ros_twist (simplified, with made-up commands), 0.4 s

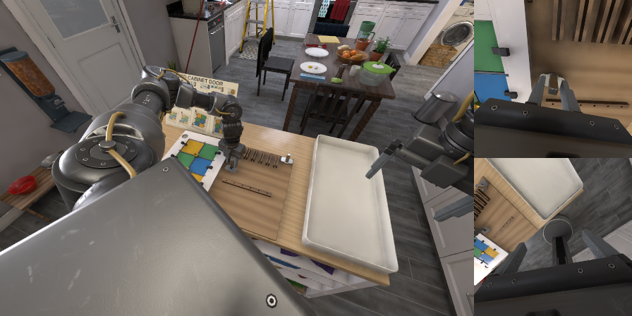R 457 -24 1305, 0 0 -100, 0 -100 0, 110. L 446 475 943, 0 0 -100, 31 -95 0, 30. Base. Head 48 50. Camera 102 58 1613, 43 48 -77, 74 -67 0

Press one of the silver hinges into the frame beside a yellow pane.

right_twist: {linear: {x: 0.000, y: 0.000, z: 0.000}, angular: {x: 0.00, y: 0.00, z: 0.00}}
right_gripper: {position: 0.110}
left_twist: {linear: {x: 0.000, y: 0.001, z: 0.001}, angular: {x: 0.00, y: 0.00, z: 0.00}}
left_gripper: {position: 0.000}
cmd_vel: {linear: {x: 0.000, y: 0.000}, angular: {z: 0.000}}
head: {pan: 0.00, tilt: 0.00}
